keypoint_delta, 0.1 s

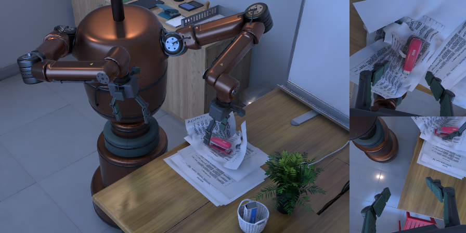R -176 1045 1410, 13 99 9, 95 -10 -29, 103. L 149 1220 1522, -14 98 14, -62 2 -79, 105. Camera 1296, -1 59 80, 100 2 0

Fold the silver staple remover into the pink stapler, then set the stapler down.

R527525523567494515487491509 L497513502522500528479502472
